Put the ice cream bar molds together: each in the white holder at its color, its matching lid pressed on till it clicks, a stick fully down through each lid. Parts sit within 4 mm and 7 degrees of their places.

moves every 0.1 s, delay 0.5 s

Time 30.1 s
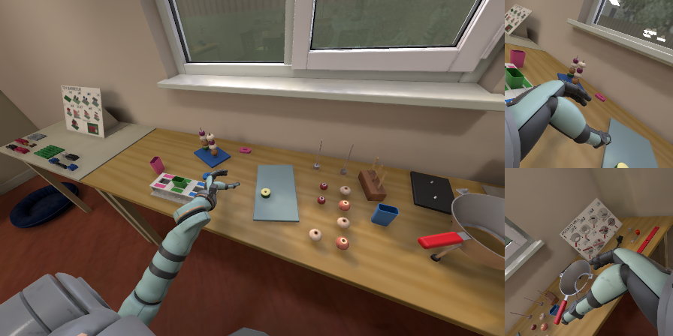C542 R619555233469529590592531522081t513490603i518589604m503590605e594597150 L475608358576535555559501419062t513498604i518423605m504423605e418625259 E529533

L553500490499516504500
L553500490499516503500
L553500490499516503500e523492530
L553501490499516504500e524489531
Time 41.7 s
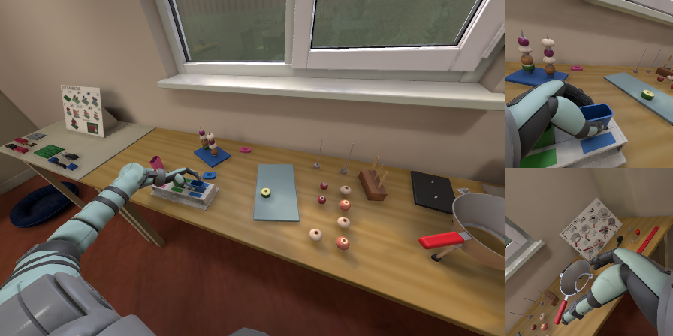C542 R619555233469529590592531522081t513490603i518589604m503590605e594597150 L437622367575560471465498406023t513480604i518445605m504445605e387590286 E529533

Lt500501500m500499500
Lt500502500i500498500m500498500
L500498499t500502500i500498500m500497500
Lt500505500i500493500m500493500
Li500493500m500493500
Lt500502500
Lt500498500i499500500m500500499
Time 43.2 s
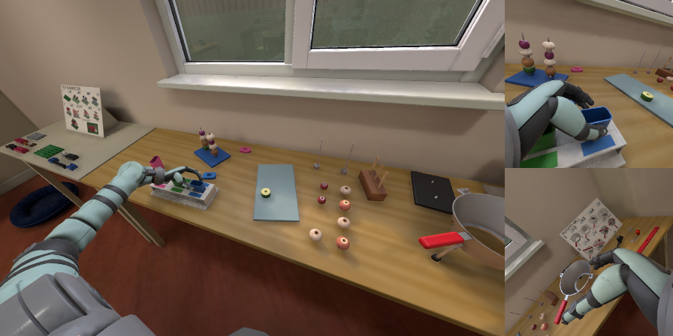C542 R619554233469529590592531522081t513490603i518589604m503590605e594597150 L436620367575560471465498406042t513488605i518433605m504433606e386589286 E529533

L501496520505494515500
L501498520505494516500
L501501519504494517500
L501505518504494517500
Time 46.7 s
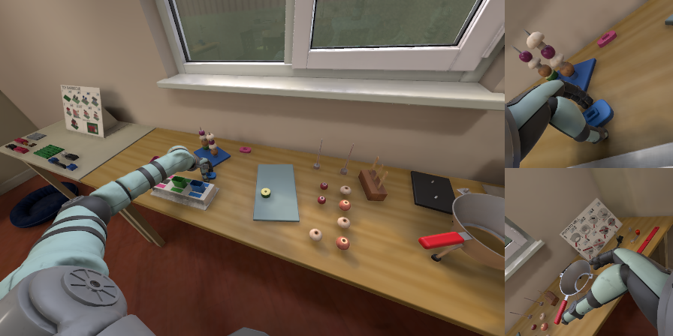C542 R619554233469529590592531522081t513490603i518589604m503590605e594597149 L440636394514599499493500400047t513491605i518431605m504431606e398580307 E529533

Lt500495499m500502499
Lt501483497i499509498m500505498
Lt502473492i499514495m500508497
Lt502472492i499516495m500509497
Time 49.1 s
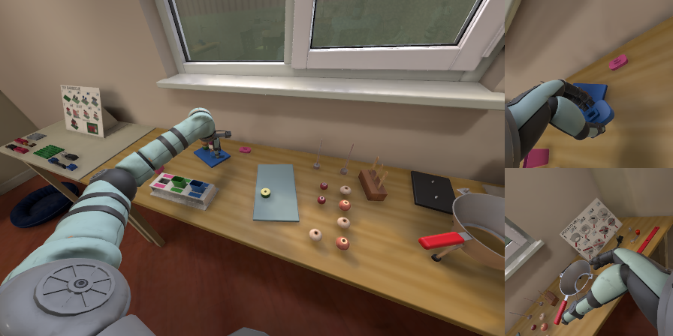C542 R618555232469529590592531522081t513490603i518589604m503590605e594597149 L455609398501600490512490401030t513483604i519441605m503440605e412572319 E529533

L469509470500516493500
L469512474502516495500t504472491m500511497
L471513478504515496500
L477511483504512498500
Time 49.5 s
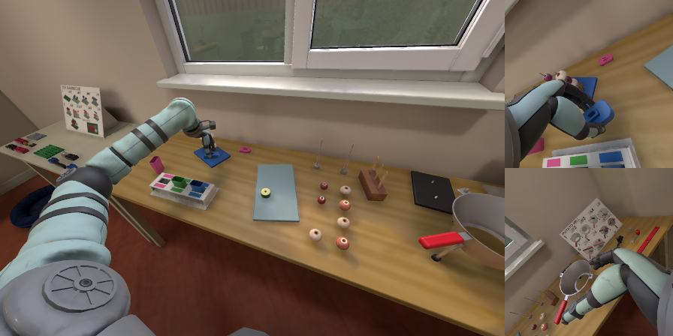C542 R619554232469529590592531522081t513490603i518589604m503590605e594597149 L449602383513596475497476403030t513483604i519441605m503440605e398565312 E529533

L482509488503509499500
L490505493501506499500
L496501497
hold
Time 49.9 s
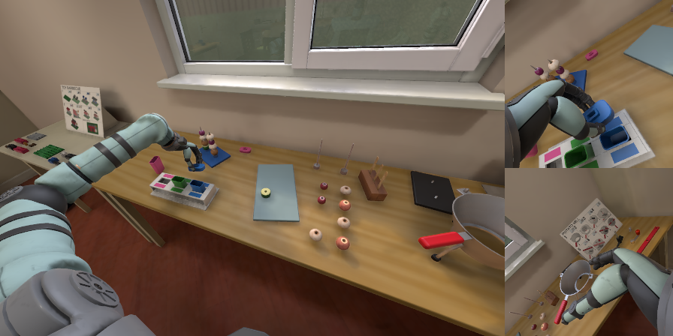C542 R619554233469529590592531522081t513490603i518589604m503590605e594597150 L438606374515596475476479405030t513483605i519441605m503441605e388564301 E529533

hold
L501499499
L505503497500501501500
L510506496501501502500
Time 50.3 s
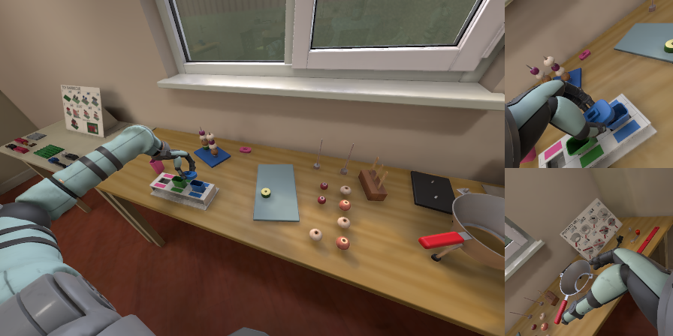C542 R619554233469529590592531522081t513490603i518589604m503590605e594597150 L432610370515596476464483408030t514483605i519441605m503441606e383567294 E529533

L513508496501502502500t501472491i498518494
L512508496
L507506497500501501500
L502505498
L500503499
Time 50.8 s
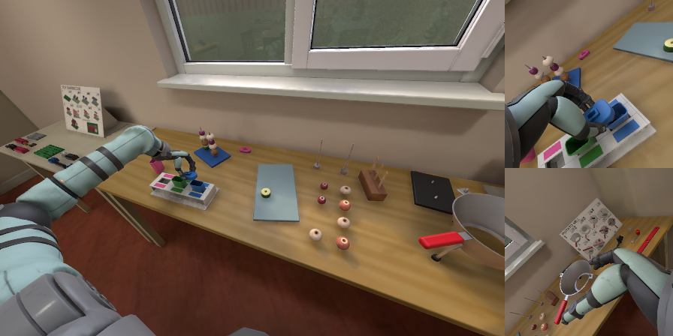C542 R619554233469529590592531522081t513490603i518589604m503590605e594597150 L432611369514596476463483409030t514483605i519441605m503441606e383567294 E529533

L500501499
L501500496
L502499493501500500500
L501498493505500500500e496506491
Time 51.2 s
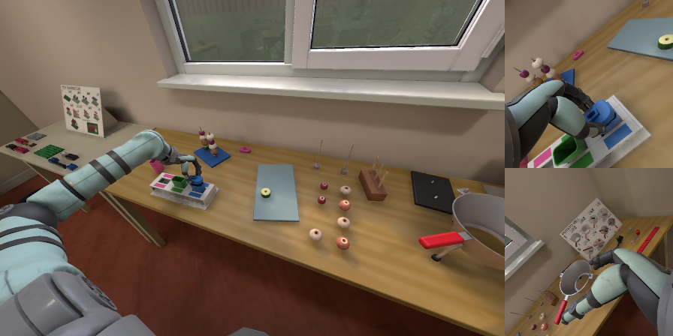C542 R619555233469529590592531522081t513490603i518589604m503590605e594597149 L437615368511597476462482409030t513483605i517441605m503441606e384569295 E529533

L500499495509500500500
L500501496511500500500
L500501496510500500500
L500501499507500501500
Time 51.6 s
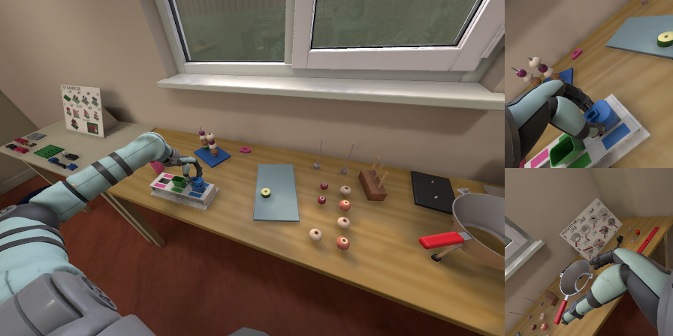C542 R619554233469529590592531522081t513490603i518589604m503590605e594597149 L437616367511597476462482409030t513483605i517441605m503441606e384570295 E529533

L499501501504500501500
L499500501502500500500
hold
Lt500472491i500518495
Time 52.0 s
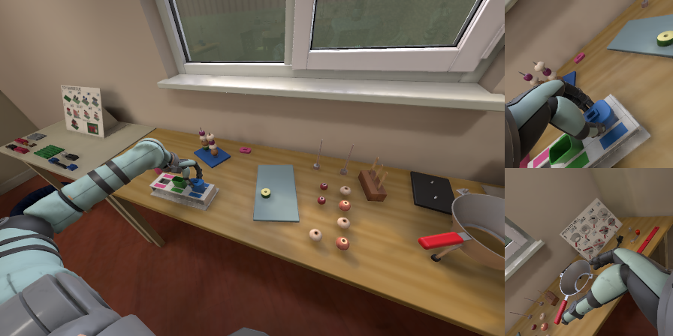C542 R619555233469529590592531522081t513490603i518589604m503590605e594597150 L438617366511599488462493408030t513483605i517441605m503441606e382574290 E529533

L500498499
L500499499
L500501499t502470490i500519494m501512496
L500503499
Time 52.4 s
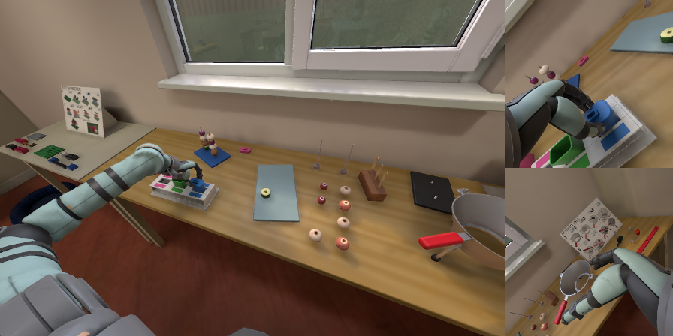C542 R619555233469529590592531522081t513490603i518589604m503590605e594597150 L437618366510599495462499408030t513483605i517441605m503441606e381576287 E529533

L500505499
L499508499
L499510499
L499510499
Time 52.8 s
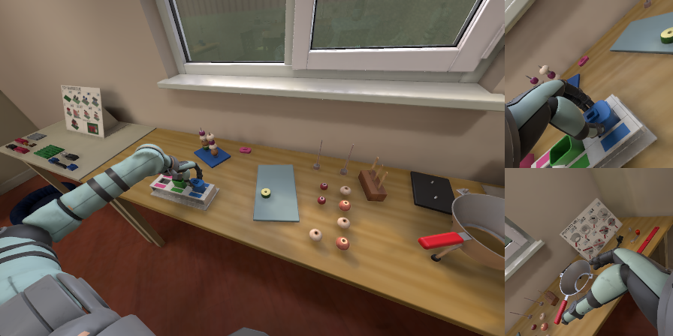C542 R619555233469529590592531522081t513490603i518589604m503590605e594597150 L438618366510599495462499408030t512483604i517441605m503440606e381576287 E529533

L498511499t504470490i499519494
hold
hold
L499506500t503477493i499514496m500509497
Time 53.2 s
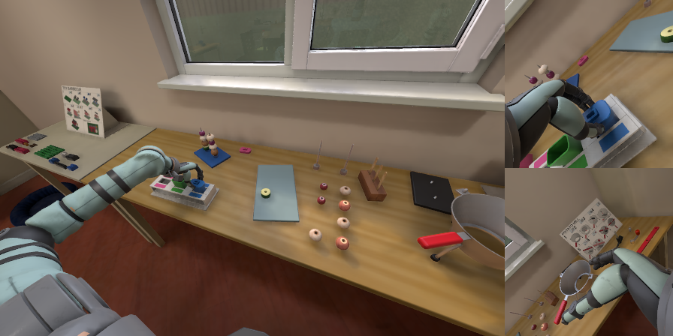C542 R619555233469529590592531522081t513490603i518589604m503590605e594597150 L438619367510599496462500407030t511483604i518441605m504441606e381578288 E529533

L499502500t501492499i499505499m500503499
L499502499t500501500i500499500m500499500
L499501499t500501500
Lt500501500i500498500m500498500
Lt500501500i500498500m500498500
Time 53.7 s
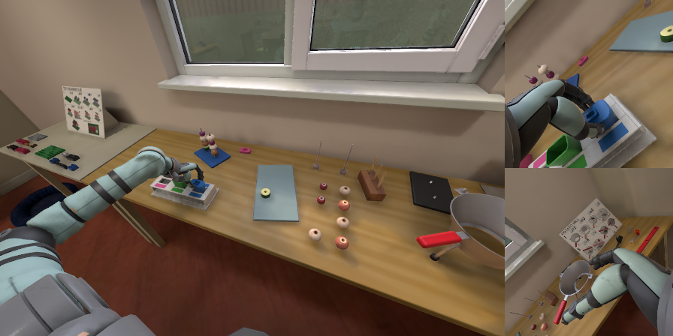C542 R619555233469529591592531522081t513490603i518589604m503590605e594597151 L438619367510599496462500408030t512483604i519441605m504441605e381577289 E529533

Lt500504500i500494500m500494500
Lt500506500i500492500m500493500
Lt501504500i499494500
Lt501501500
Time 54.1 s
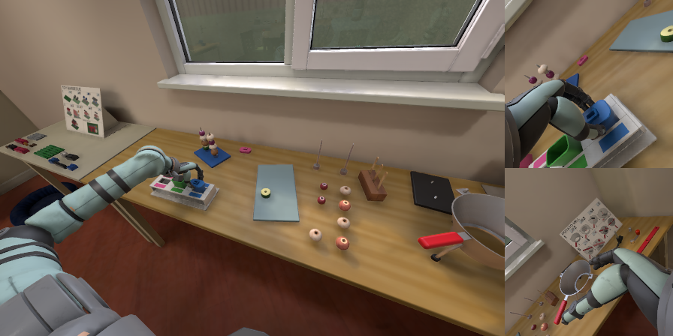C542 R619555233469529590592531522081t513490603i518589604m503590605e594597150 L438619367510599495462499408034t512486605i519440605m504440605e381577287 E529533

L499495499
L499490499
L500485499
L500480499
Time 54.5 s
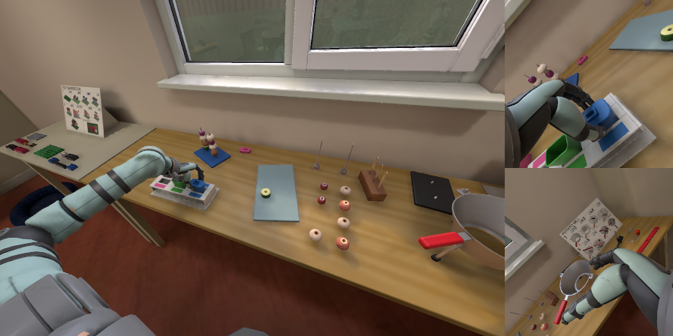C542 R619555233469529590592531522081t513490603i518589604m503590605e594597150 L438620366510599495462499408042t512489605i519435605m504434605e381577287 E529533

L500480499
L500483499
L500488499
L500494499
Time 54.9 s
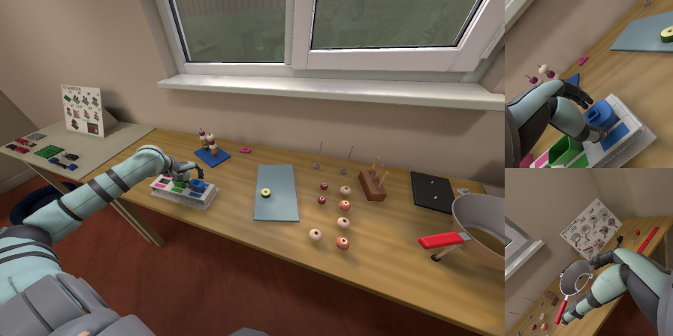C542 R619555233469529590592531522081t513490603i518589604m503590605e594597150 L437618366510599495462499408046t513490605i518432605m504432605e381576287 E529533

hold
hold
B501501500
B503508501
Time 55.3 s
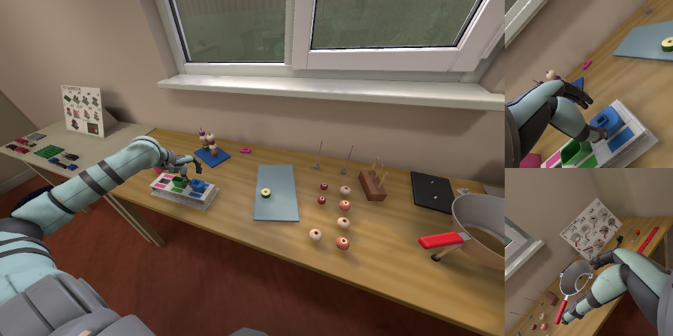C542 R619555233469529590592531522081t513490603i518589604m503590605e594597150 L438610366510599495462499408046t513490605i518432605m504431605e380571288 E529533

B508519502
B514531503
L495503504 B519542504
B522550505
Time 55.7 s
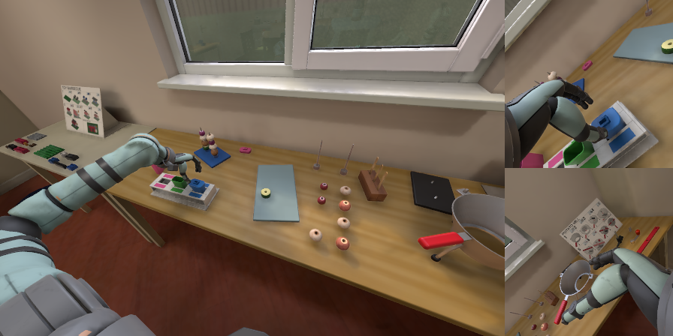C542 R619555233469529590592531522081t513490603i518589604m503590605e594597150 L438609366510599495462499408046t513490605i518432605m504431605e380570288 E529533

B524554505
B524555505
B523553505
B521548505
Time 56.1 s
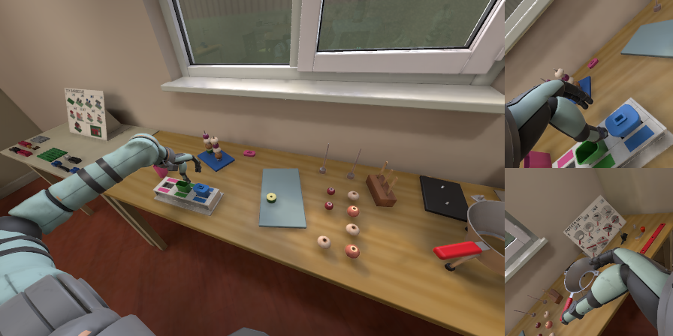C541 R618555233469529591592532522081t513490603i518589604m503590605e594597149 L437609367510599496462500408046t513490605i518432605m504431605e380570288 E529533

B517539504
B512528503
B507516502
hold
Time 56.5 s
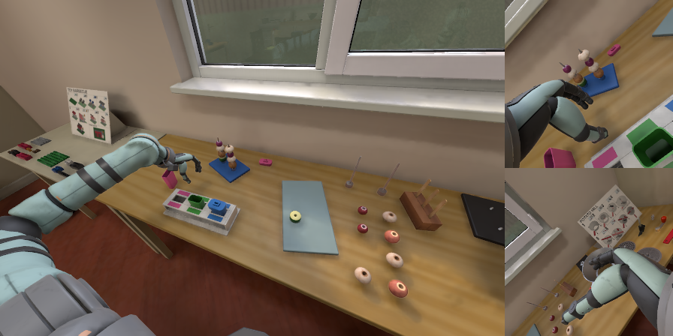C542 R619555233469529590592531522081t513490603i518589604m503590605e596597146 L438610366510599495462499408046t513490605i518432605m504431605e382570285 E529533

hold
hold
hold
hold
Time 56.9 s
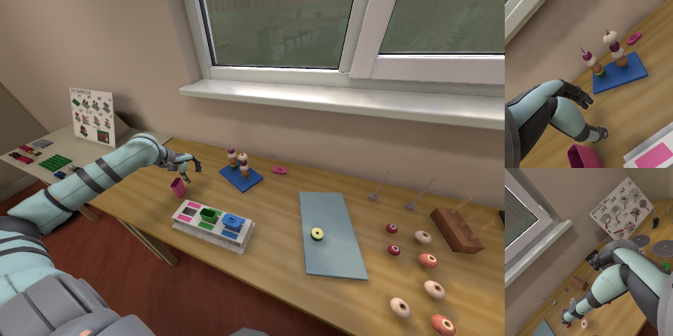C542 R619554232469530590593531522081t513490603i518589604m503590605e595597148 L438610365510599495462499408046t513490605i518432605m504431605e381569286 E529533

hold
hold
hold
L499497498500497499500t500498500i500502500m500502500
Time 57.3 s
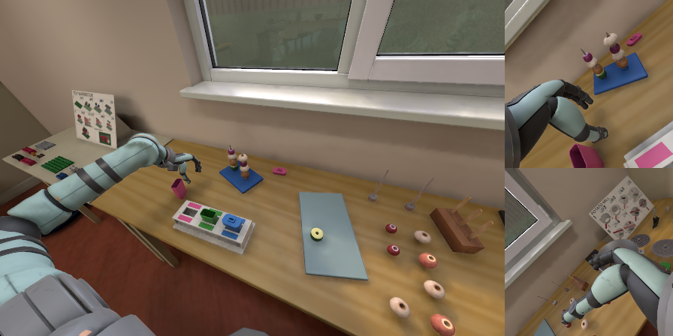C542 R619555233469529591592532522081t513490603i518589604m503590605e593597150 L437609367510599495462499408046t513490605i518432605m504431605e379570289 E529533

L496497498499493497500t500494500i500503500
L494498498499489495500t500498500i500502500
L492498497499486494500t500494500i500504500m500502500
L491497496499484493500t500501500i501500500m500501500
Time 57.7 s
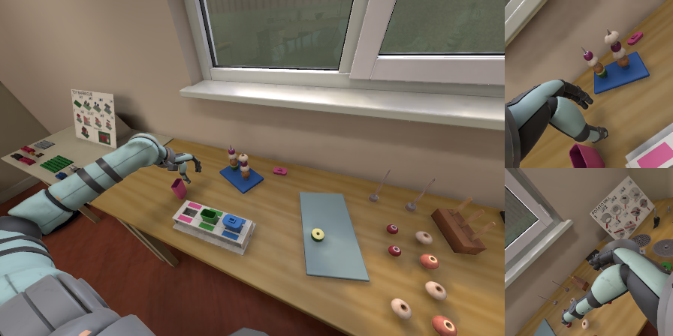C542 R619555233469529590592531522081t513490603i518589604m503590605e594597149 L438609366510599495462499408046t513490605i518432605m504431605e380570288 E529533

L491498496499483492500i500499500
L491498496499483492500
L491498496500483492500
L491499496501483492500
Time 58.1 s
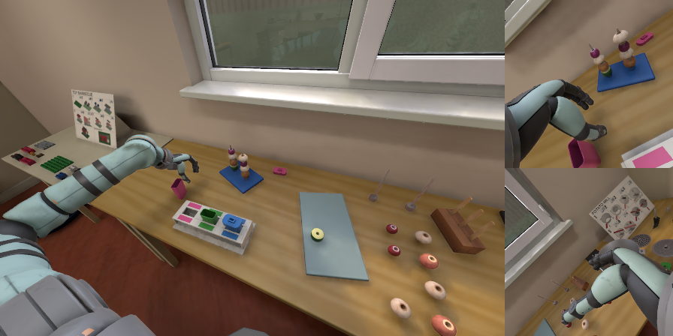C542 R619555233469529590592531522081t513490603i518589604m503590605e594597150 L436609366518598496477500403040t513486605i518434605m504434605e378570285 E529533

L491499495501483492500
L491499495501483492500
L492499495502483492500
L491500495503483493500
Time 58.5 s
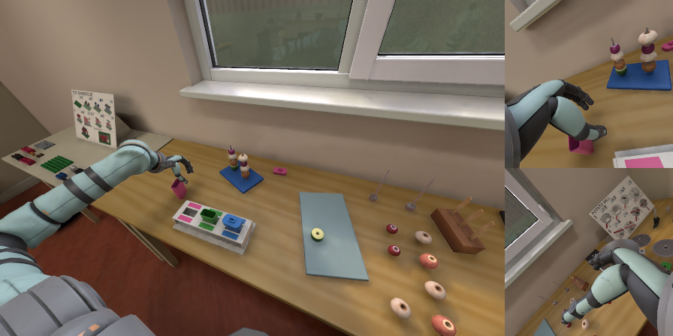C542 R619555233469529590592531522081t513490603i518589604m503590605e594597150 L433608365529596500499500400041t513487605i518434605m504434605e377572282 E529533

L492500496503483493500
L492500496503482493500
L492501495504482493500e506522487
L492501495505483494500
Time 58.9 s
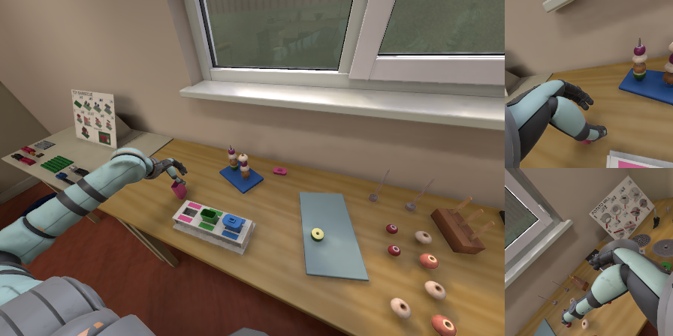C542 R619555233469529590592531522081t513490603i518589604m503590605e594597150 L429608363540591512528500404041t513487605i518434605m504434605e376577274 E529533

L492501495505483494500
L492501495505483494500
L493502495506483494500
L493502495506483495500
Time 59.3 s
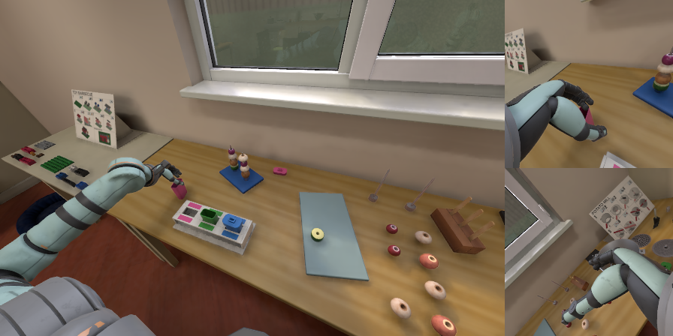C542 R619555233469529590592531522081t513490603i518589604m503590605e594597150 L425609363544586525550500413041t513487605i518434605m504434605e376582270 E529533

L492502495506482495500
L493503495507482496500
L493504495507483496500
L493503495507483497500
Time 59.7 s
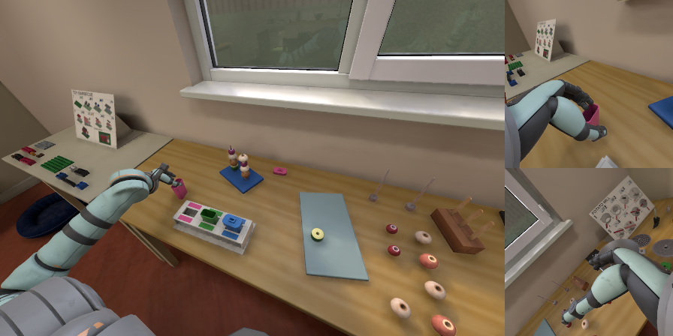C542 R619555233469529590592531522081t513490603i518589604m503590605e594597150 L422610361543579543571500429041t513487605i518434605m504434605e380592265 E529533

L493504496507483497500e520521495
L494504496507484498500e519518497
L495503496506486499500
L496502497505489499500
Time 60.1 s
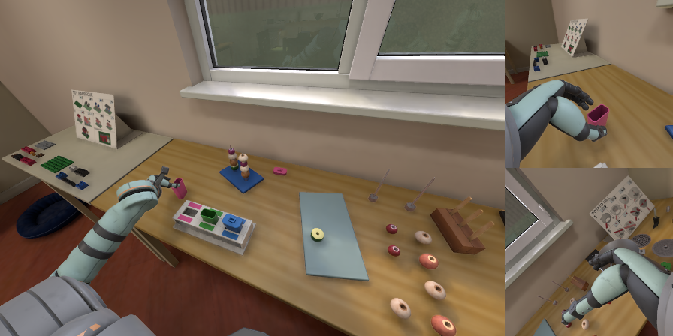C542 R619555233469529590592531522081t513490603i518589604m503590605e594597150 L418611360533570563588500453041t513487605i518434605m504434605e389606260 E529533

L496502498504492499500e517512497
Le512508498
hold
hold
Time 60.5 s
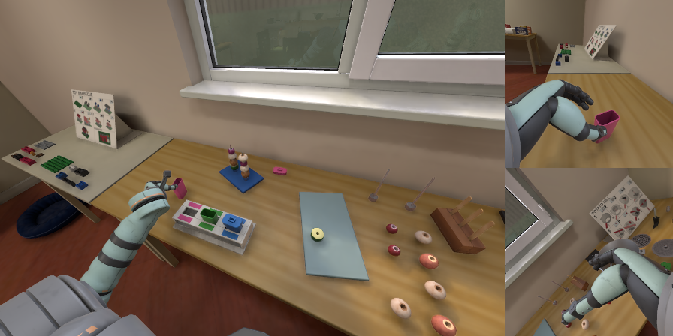C542 R619555233469529590592531522081t513490603i518589604m503590605e594597150 L415613359519562576597500476041t513487605i518434605m504434605e398614258 E529533

hold
hold
hold
L498499500
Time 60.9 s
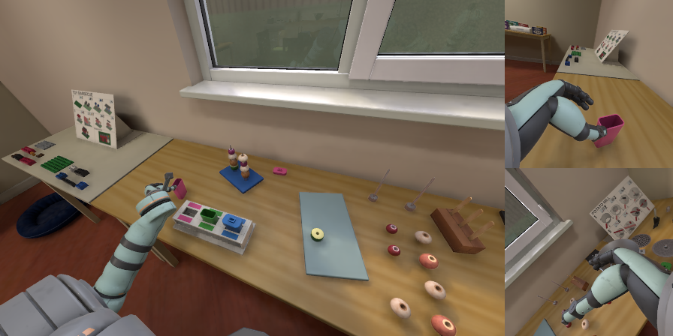C542 R619555233469529590592531522081t513490603i518589604m503590605e594597150 L414614359514559580598500483041t513487605i518434605m504434605e402617257 E529533

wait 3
L500504505
L501509511e509505507
L502513515500499500500e515508508
L502514516e512506509
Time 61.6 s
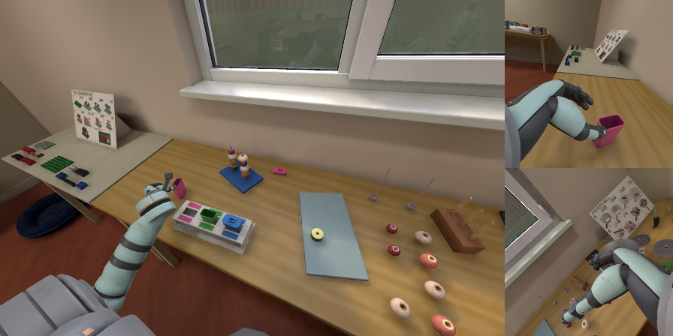C542 R619555233469529590592531522081t513490603i518589604m503590605e594597150 L414614359514559580598500483041t513487605i518434605m504434605e402617257 E529533

L502512514e505502509
L502511512
L501508510
L500506507
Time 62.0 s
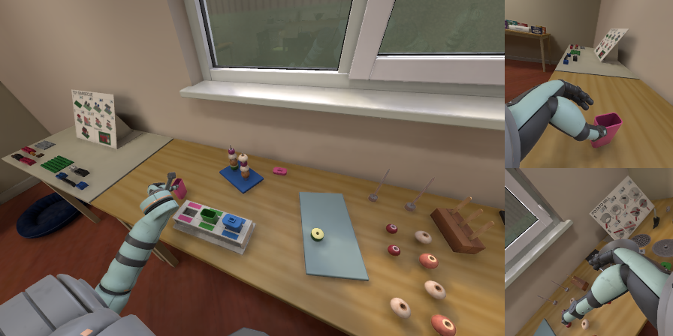C542 R619555233469529590592531522081t513490603i518589604m503590605e594597150 L414617362514559580599500483041t513487605i518434605m504434605e404618259 E529533

L500503503
hold
hold
Lt500497500i500503500m500503500
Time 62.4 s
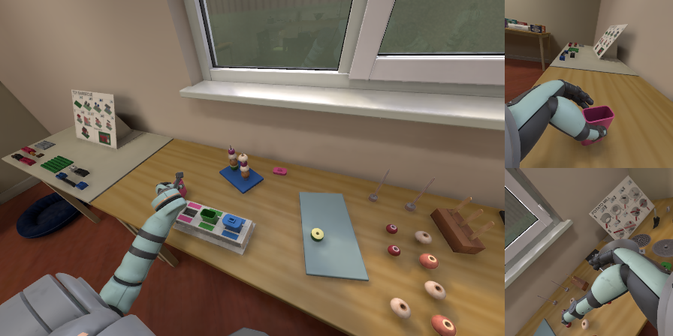C542 R619555233469529590592531522081t513490603i518589604m503590605e594597150 L415623369513559580599500484041t513487605i518434605m504434605e408620264 E529533

Lt500495500i500505500m500505500
Li500505500m500505500
Lt500495500i500505500m500505500
Lt500496500i500505500m500505500
Lt500496500i500505500m500505500
Lt500496500i500505500m500505500
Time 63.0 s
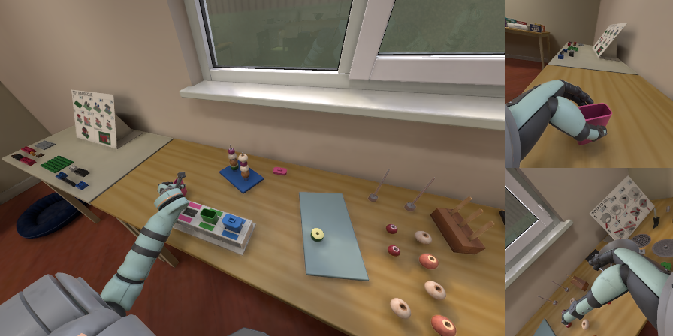C542 R619555233469529590592531522081t513490603i518589604m503590605e594597150 L415624370513559580599500483040t513487605i518434605m504435605e408620264 E529533

Lt500500499i500505500
Lt500496499i500502499m500501499
Lt501490498i500504499m500502499
Lt501484497i500506498m500503499
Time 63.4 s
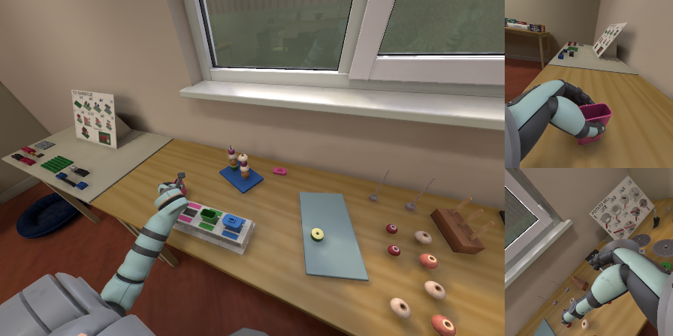C542 R619555233469529590592531522081t513490603i518589604m503590605e594597150 L415624370513559580599500483027t513481605i518441605m504442605e408620264 E529533

Li500507498m500504499
Li500509498m500506498
hold
hold
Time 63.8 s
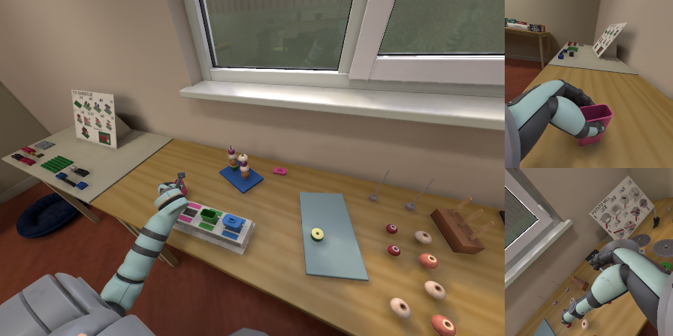C542 R619555233469529590592531522081t513490603i518589604m503590605e594597150 L415624370513559580599500483025t513482604i518444606m504444606e408620264 E529533

Lt501486496
hold
hold
L500497500
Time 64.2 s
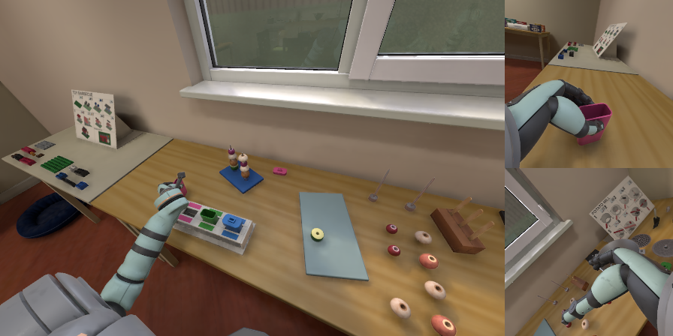C542 R619555233469529590592531522081t513490603i518589604m503590605e594597150 L415624370513559580599500483023t513479605i518444605m504444606e408620264 E529533

L500491498500501499500
L501484496499503499500
L504478492498505500500e493496500
L507473488497508500500e489494498
L508473484496512499500
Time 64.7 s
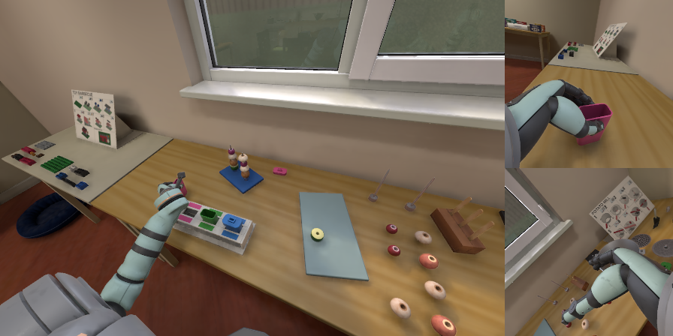C542 R619555233469529590592531522081t513490603i518589604m503590605e594597150 L415624370513559580599500483023t513479604i518444606m504444606e408620264 E529533

L509475482496515499500
L509479483497517499500
L508484486497518498500
L507487488498519498500e472479488
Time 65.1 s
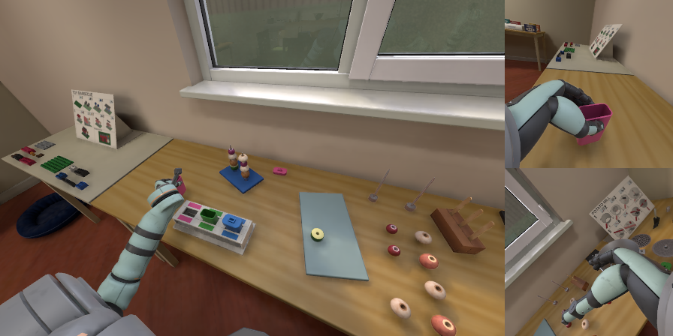C542 R619555233469529590592531522081t513490603i518589604m503590605e594597150 L417616367520561577597499476023t513479604i518444606m504444606e405618264 E529533

L506489489499519499500
L504492491499519499500
L504493492499519498500
L504494493500518498500
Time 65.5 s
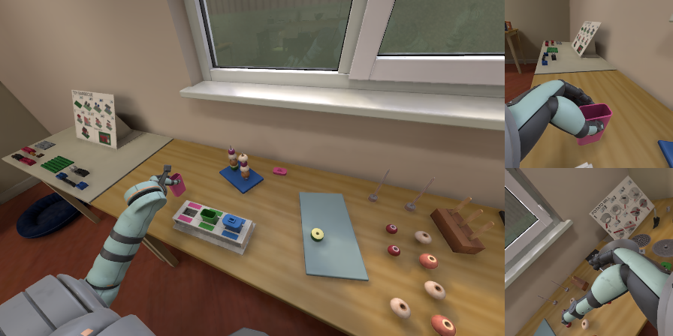C542 R619555233469529590592531522081t513490603i518589604m503590605e594597150 L422607360538565566588496453023t513479604i518444606m504444606e397613260 E529533

L504496494501518499500
L504497494501519499500
L503498494500519499500
L503499494500519499500
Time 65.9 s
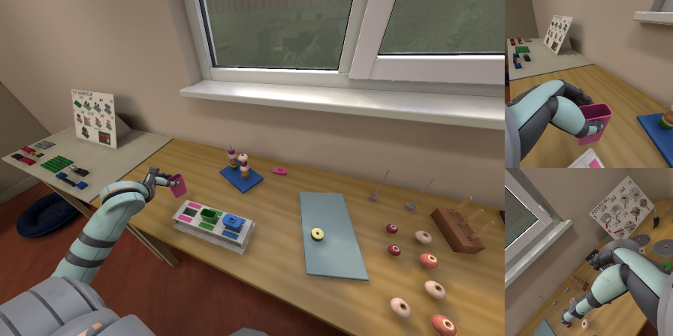C542 R619555233469529590592531522081t513490603i518589604m503590605e594597150 L425604355557565551571493430023t513479604i518444606m504444606e386603255 E529533

L503499495501519499500
L503500495502518499500
L503500495502518498500
L504501495501519498500e499498506
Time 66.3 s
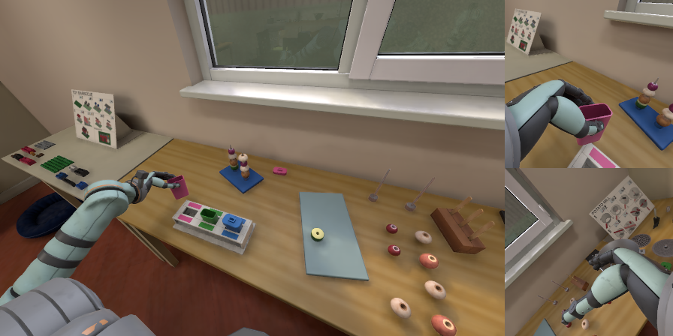C542 R619555233469529590592531522081t513490603i518589604m503590605e594597150 L428603352570564533548493413023t513479604i518444606m504444606e380594251 E529533

L504502495501519499500
L504502494502519499500
L504503494502519499500
L504504493502518499500
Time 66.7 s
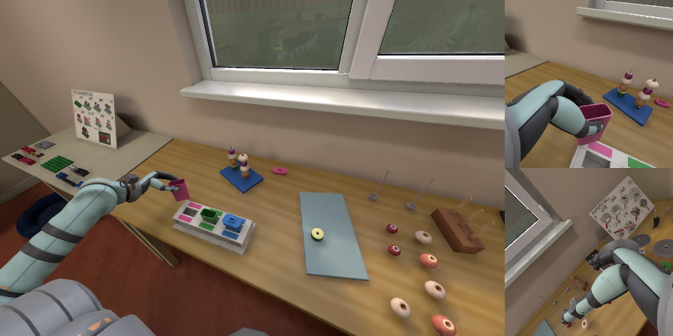C542 R619555233469529590592531522081t513490603i518589604m503590605e594597150 L430603349577562516526494404023t513479604i518444606m504444606e376589251 E529533

L504505492502518498500
L504505492502517498500t502486497i499510497
L503504492502515499500
L502504493502512499500
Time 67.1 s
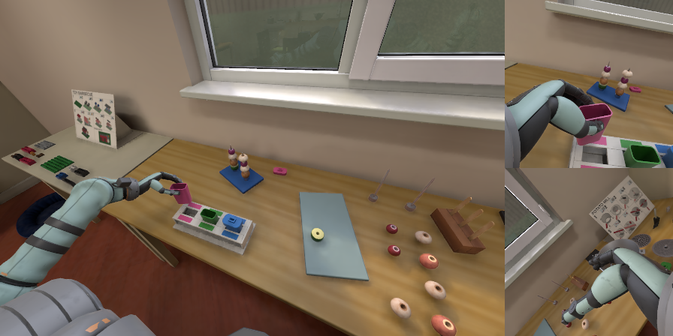C542 R619555233469529590592531522081t513490603i518589604m503590605e594597150 L431605347580560495497496400023t513479604i518444606m504444606e377589255 E529533

L502503495501508499500
L501501497501504500500
L500499498
hold
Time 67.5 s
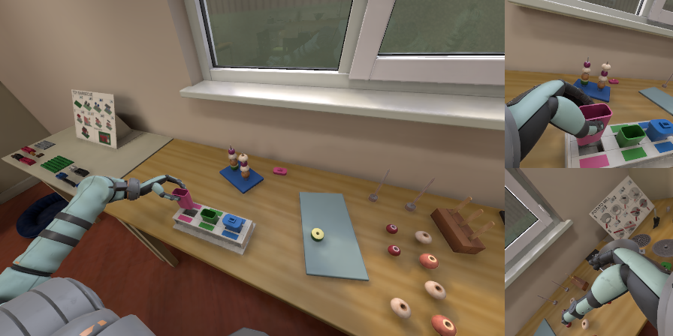C542 R619555233469529590592531522081t513490603i518589604m503590605e594597150 L433608343577559475469499405023t513479605i518444605m504444605e379592260 E529533

hold
hold
hold
L500498499
